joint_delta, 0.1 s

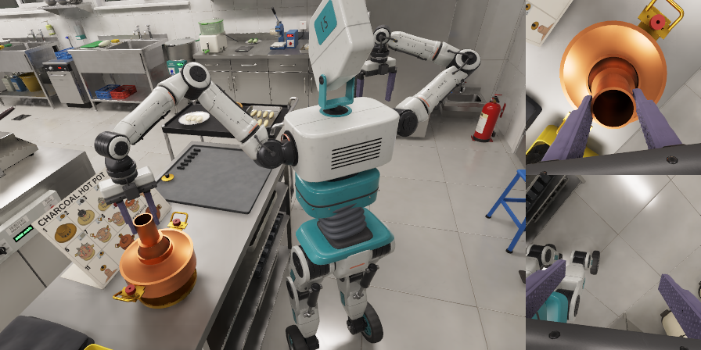R joints -16 115 54 118 -50 106 -131, 299 -309 329, 0 0 -100, 0 -100 0, 128. L joints 152 31 64 94 40 75 -118, -20 647 262, 0 0 -100, 22 -98 0, 53. Torso joints 378. Base. Camera -765 481 859, 80 -21 -57, -31 -95 -8

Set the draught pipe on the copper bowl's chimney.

L498503505505503492499490 B500500500
